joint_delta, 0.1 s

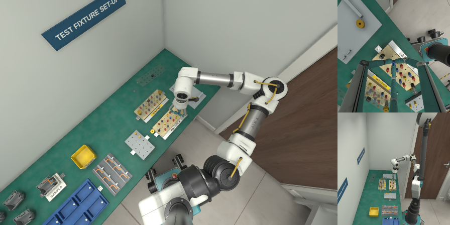R joints 118 64 -107 121 -82 85 105, 426 -222 73, 0 1 -100, -66 75 1, 8, tips 0 -11 199, 9 5 199, -8 5 199. Torso joints 241. Base. Camera 150 -33 938, 33 -14 -93, -42 -91 0

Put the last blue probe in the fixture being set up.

R491502482501479484499492t500506498i494496498m508495497 T499 B500500500
